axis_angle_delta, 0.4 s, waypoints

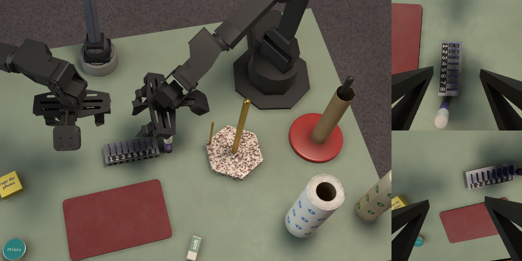R 286 -4 184, -1 0 -100, -1 100 0, 66. L 264 119 135, 5 -51 -86, -99 -15 3, 55. Camera 777 196 1149, -44 5 -90, 4 100 3

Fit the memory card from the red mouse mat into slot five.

done
